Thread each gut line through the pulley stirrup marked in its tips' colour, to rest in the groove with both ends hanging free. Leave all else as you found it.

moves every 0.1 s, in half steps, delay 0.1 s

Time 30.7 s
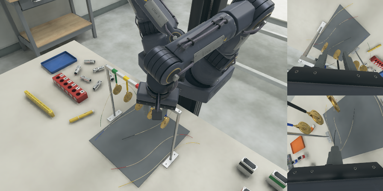C546 R523652391486583446449541576000e484562470 L509633357496598518402493518042e573564394

R482486472496460531500
R481494481497474521500
R486498488498484514500
R493498497499492506500
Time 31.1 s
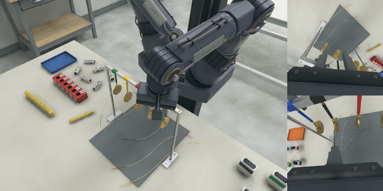C546 R520649384486578439421528554000e483563469 L509633357496598518402493518042e573564394

hold
hold
hold
R500500502
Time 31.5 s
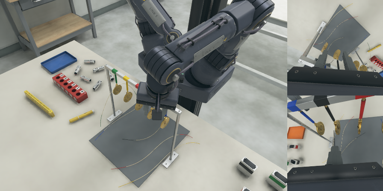C546 R519649383486577438418526551000e482563470 L509633357496598518402493518042e573564394

hold
L500498502500500500482
R498498502 L499502504502502500500
R494496501 L495506509506504497500
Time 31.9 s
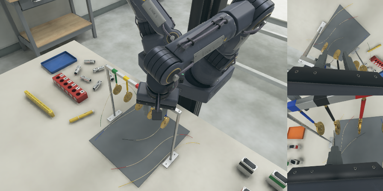C546 R519649383486577438418526551000e482563469 L509633357496598518402493518042e573564394

R488494500 L492510513511506494500
R485496496 L488514518513510494500
R485496492 L489518520517512493500
R484496486 L489518520517512493500
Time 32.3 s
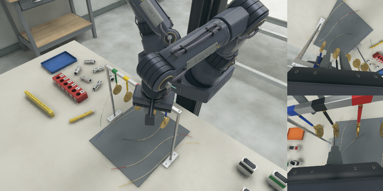C546 R516648382486577438418526551000e481563470 L507636360501596527403494523024e569566391

R486492484501500496500 L487516520517510493500
R490490485507500491500 L487518522519512493500
R492488489512500486500 L489520522518512495500
R492488489516502482500 L491522522516512498500
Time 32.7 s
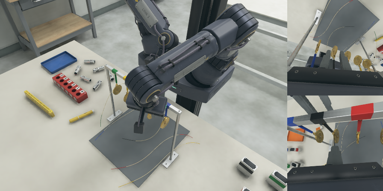C546 R514647379489580441419528552000e479564469 L504640363508592539405495530024e563572386

R493490491515502480500 L495518521510510499500
R493490491515502480500 L501516518506508501500
R493492493514502482500 L504510514502506502500
R495494493512502486500 L503506508500504502500
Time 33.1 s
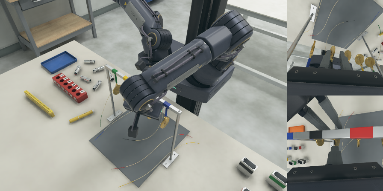C546 R512645376500587450424532557000e472568468 L503644367511589545407493536024e560575384

R495496497507502491500 L501502506
hold
hold
hold
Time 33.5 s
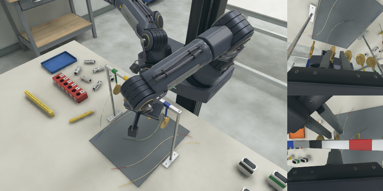C546 R511644375505589454427534559000e469571466 L504645367511589545408493538024e561575384

L500500502500500500476
hold
hold
hold
R500498502500500500520
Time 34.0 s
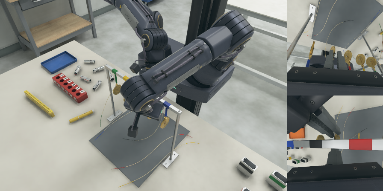C546 R511644375504589454427534559000e469571467 L503645367511589545408493538003e561575384

hold
hold
hold
hold
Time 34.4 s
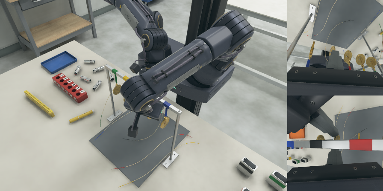C546 R511644375504589454427534559007e469571466 L503645367511589545408493538000e561575384

hold
R501498504
R503492510 L498500498498500502500
R509480519 L490506489497500505500
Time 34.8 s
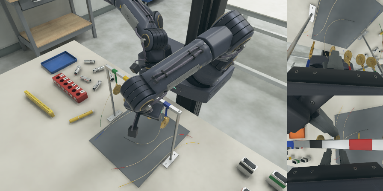C546 R511644375504589454427534559020e469571466 L503645367511589545408493538000e561575384

R514472526e498490516 L476514477493498507500
R514472528500502500500 L465524465491498509500
R512480525501510496500 L457540458490498512500
R515490520505516491500 L455556456488498512500
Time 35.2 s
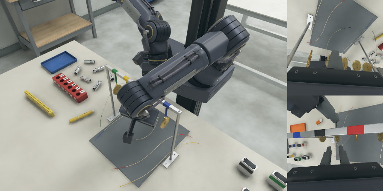C546 R514639380504589454428534560020e469569470 L498649361506591540408489537000e558578382

R512500516504522489500 L457568458486498512500
R510506513504524489500 L460578463485498510500
R510510511504524489500 L467574470487498508500
R509512509504524489500 L474566477489498506500
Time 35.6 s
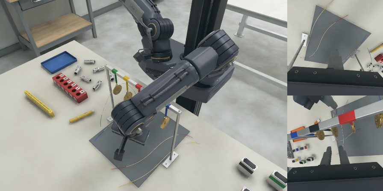C546 R516640383504590456441537572020e472567471 L489664352498595532408486537000e552586378

R507514507504524489500 L479554481491500505500
R507514505504524489500 L484540486494500503540
R507516505504524489500 L489528492496500503540
R507516505504524489500 L493518495496500503540
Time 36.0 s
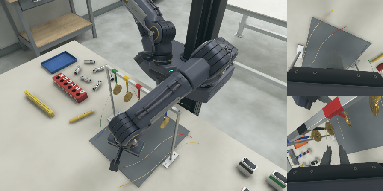C546 R517643383503591459458538582020e474566470 L485675348496596527408486537000e548592376

R507516505505524491500 L498510498496500501540
R505516503503526492500 L500502502498500500533
R507524505504538485500
R511538504509554478500
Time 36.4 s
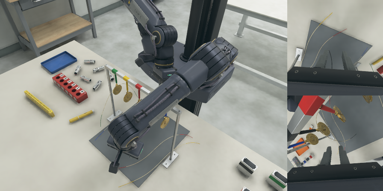C546 R518647384502592461478538590020e476566468 L484677347495597526409485538042e547594375

R515548504511566476500
R515552504510572474500
R515550506511572476500
R515548506511574478500
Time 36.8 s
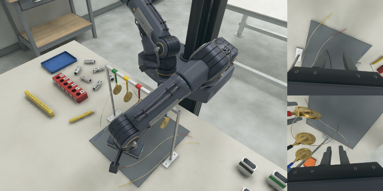C546 R521657384502595467528531591020e481567463 L484677347495597526409485538042e548593375

R519548503511574478500 L493498491496498503500
R520544501509574478500 L482494474493498507500
R520540499509574480500 L473476470489496510500
R522536497510576482500 L471450480487494510500
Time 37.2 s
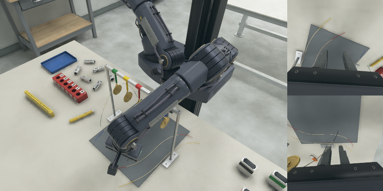C546 R525667384501597474575516564020e489569457 L482676343492597522409484537042e547594375

R524530497508574485500e536518470 L479428505491492505500
R527528494508576487500 L492416529494490501500
R529524492508576487500 L501414546497490496500
R531520491508576487500 L501414550499490496500
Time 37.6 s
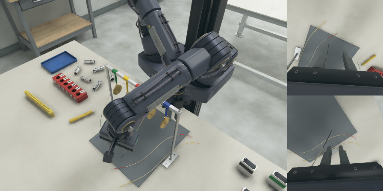C546 R530674383499598481599504515020e497572451 L478661345488598516407483532042e548588379

R531518489508574489500 L501416548501492496500e505456536
R532518487509576491500 L501414550501492496500
R534516487507576493500 L502424544501492496500
R534516487507578493500 L501440536501492496500
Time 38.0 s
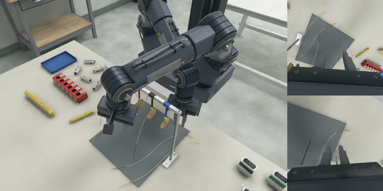C546 R537678380498599488592497461020e508576446 L479644355490598515405486526042e551577386

R532518487505578493500 L501464522
R532518485505578495500 L499486510
R530522486506576497500
R528526486506574499500
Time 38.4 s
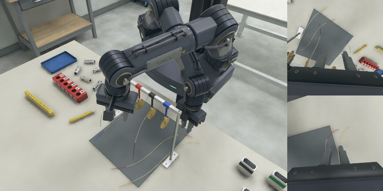C546 R544682376497600495556497418020e519582442 L479638358491598516404487524042e551574390

R522534487504566499500 L501498504
R510540488502548500500
R501538492500530500500
R497528496500514500500
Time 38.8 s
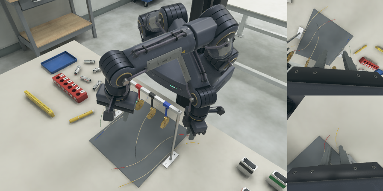C546 R548690373496600500517500401020e527591438 L479638358491598516404487524042e551574390

R496516499498506500500
hold
hold
hold
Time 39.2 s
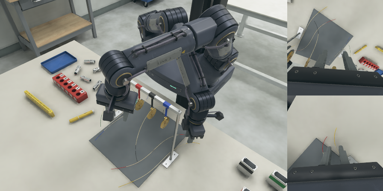C546 R547693372496600499513500401020e528594437 L479638358491598516404487524042e551574390

hold
hold
hold
hold
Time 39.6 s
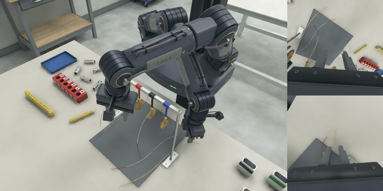C546 R547693373496600499513500401020e528594437 L479638358491598516404487524042e551574390

hold
hold
hold
hold
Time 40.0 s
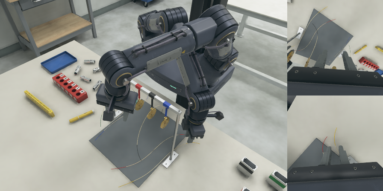C546 R547693373496600499513500401020e528594437 L479638358491598516404487524042e551574390

hold
hold
R502506502500494500493
R502516502500490500500
R502528502500484500500
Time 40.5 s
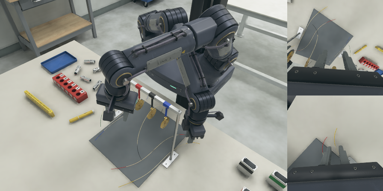C546 R548694372496600499515500401020e528594437 L479638358491598516404487524042e551574390

R500534502500482500500
R500528502500488500500
R501520504
R500512502
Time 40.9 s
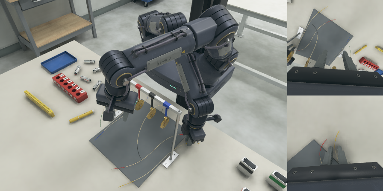C546 R548700372496600499525500403013e528598435 L479638358491598516404487524042e551574390

R500508502
R500504502
R500502502500500500487
hold
hold
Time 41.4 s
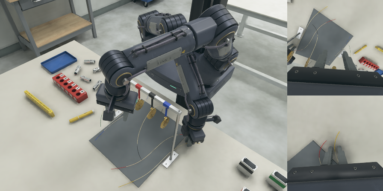C546 R548702372496600499525500403013e528599434 L479638358491598516404487524042e551574390

hold
hold
hold
R501480508500490500500 L503492522500498498500
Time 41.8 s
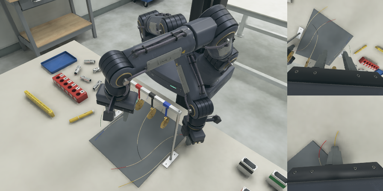C546 R548702372496600499525500403000e528599434 L479638358491598516404487524042e551574390

R502456514500478500500 L508486541501496496500
R497440535496456501500e473438526 L513478565503492493500
R486442559494436503500 L519478578503492492500
R474454574493424505500 L523482572503494493500
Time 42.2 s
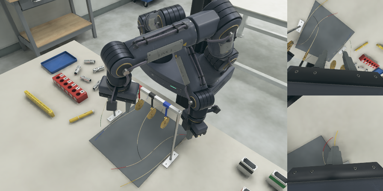C546 R548693377496600497546499411000e526592437 L481635368493598517402490520042e554570393

R471466581491420509500 L526488553
R469478579492422511500 L523496531
R469480581492420513500 L515498520
R468480584492422513500 L506498511
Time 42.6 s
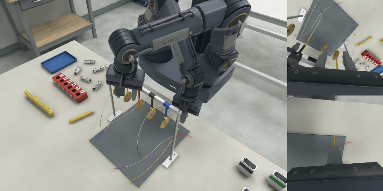C546 R541687393494599487587499451000e518575448 L486633377495598518402492518042e559565397

R467480582492424515500
R467480580493422519500
R466480572493424521500
R464474560493426523500
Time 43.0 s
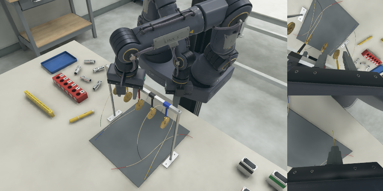C546 R534683409493597477599509506000e513564460 L486633378495598518402492518042e560564398

R463470550494424525500e467468551
R462466534494426525500
R461462522494428527500
R459458510494428531500
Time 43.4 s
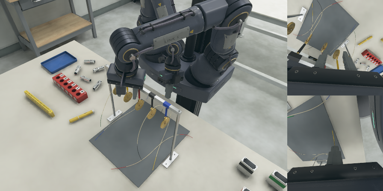C546 R526676418491594467578527556000e507557472 L486633378495598518402492518042e560564398

R458454500495426533500
R456450490495428535500
R455448484495428537500
R455448482496430539500
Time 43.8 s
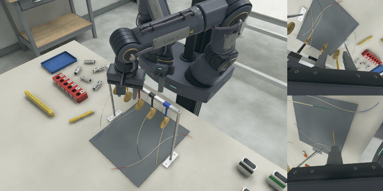C546 R517666417489590457530544585000e497553482 L486633378495598518402492518042e560564398

R455448482496432539500
R455448480496432541500
R454450478496432543500
R454452476494432545500
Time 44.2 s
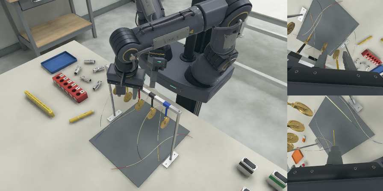C546 R507656413487585449473547584000e488552492 L486633378495598518402492518042e560564398

R456456474494434545500
R462470473496446539500
R468484474496460531500
R479496481499472520500
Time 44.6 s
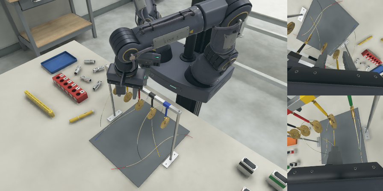C546 R499648407487579440429535562000e484552498 L486633378495598518402492518042e560564398

R488498488500482512500
R495498495499492506500
hold
hold
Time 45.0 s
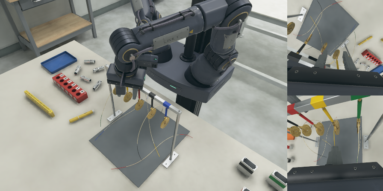C546 R496648404487578438420529553000e482553498 L486633378495598518402492518042e560564398

R498500498 L499502506504502497482
R495502495 L497508510508506497500
R491502491 L492514513512512496500
R490502489 L490514516514516496500
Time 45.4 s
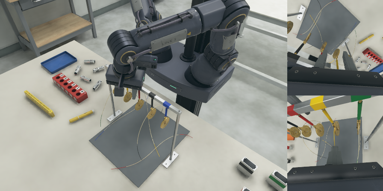C546 R495648403487578438420529553000e482553497 L485634379497598522402493520042e559565397

R488500488 L488518518517518493500
R486496486 L491518520517518493500
R486490486503500495500 L491518520518518495500
R488488488509500491500 L489516520518518497500
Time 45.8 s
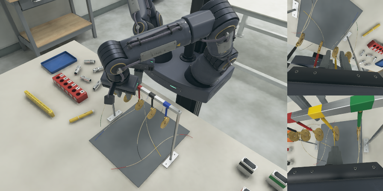C546 R492648400488578439420529553000e481554495 L483638382505594533406493532024e552570393

R490486489514500486500 L491520520518516497500
R493488491516500484500 L493522521516516500500
R495490491516500482500 L499520518510514501500
R495490491516500482500 L502514516504510501500
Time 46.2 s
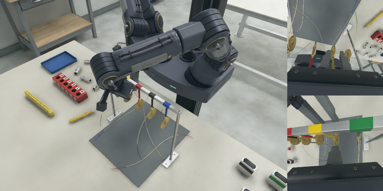C546 R490646397496585447424532556000e475556494 L480643386510589544410490542024e547576389

R495490493514500484500 L504510512502506502500
R495492495512500488500 L503506508
hold
hold
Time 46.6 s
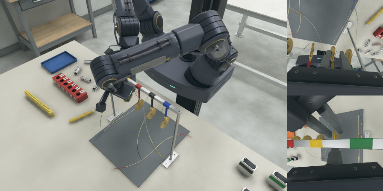C546 R489644396505589456427534560000e469560492 L481645388512589545412489546024e546577389

hold
hold
hold
L502500502
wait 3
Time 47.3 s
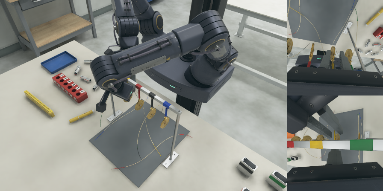C546 R489644396505589456427534560000e469560491 L481645388511589544412489546024e546577389

L502500500500500502476
hold
L502498502
hold
hold
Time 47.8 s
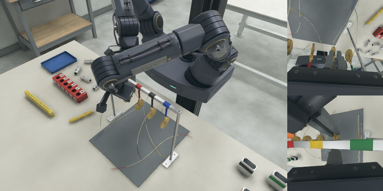C546 R489644396505589456427534560000e469560491 L481645388511589545412488546002e547577389

hold
R500498502500500500520
hold
hold
hold
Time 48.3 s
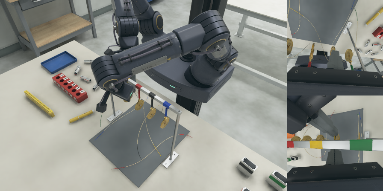C546 R489644396505590456427534560008e469560492 L481645388511589545412488546000e547577389

hold
hold
R505492507 L497502496498500500500
R511482517 L490506489496500503500
